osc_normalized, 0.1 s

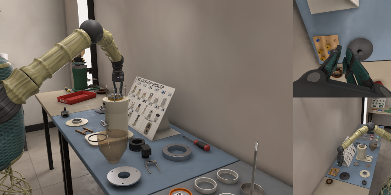R 863 130 138, 6 10 -99, -85 53 0, 16. Base. Camera -122 -1368 594, 61 74 -27, 77 -64 -1

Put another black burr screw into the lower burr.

[0.075, 0.100, -0.080, 0.000, 0.001, -0.026, 0.68, 0.000, 0.000, 0.000]
